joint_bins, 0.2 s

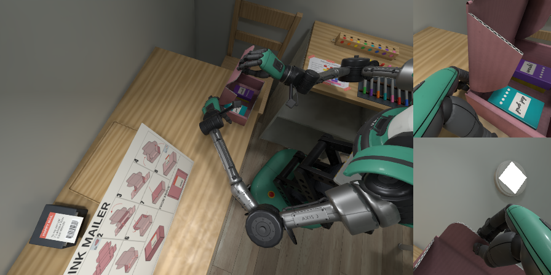R joints 54 19 -64 112 -28 -53 64, 558 108 1040, 80 30 -52, 46 26 85, 0, tips 16 41 123, 21 54 125, 4 52 125, -13 52 122, -28 54 110. L joints 45 53 -40 92 89 -54 6, 551 185 851, -18 -50 -85, -94 35 0, 96, tips 15 13 123, 21 -107 124, 4 -106 125, -12 -107 122, -28 -105 102. Torso joints 225. Base. Camera 325 546 1570, 24 -28 -93, -72 -69 2

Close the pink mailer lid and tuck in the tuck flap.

110 131 118 113 27 143 198 0 128 128 128 128 128 128 128 128 128 128 128 128 128 128 128 128 128 128 128 128 128 128 255 128 128 128 128 129 128 128 128 128 128 128 128 128 128 128 128 128 128 128
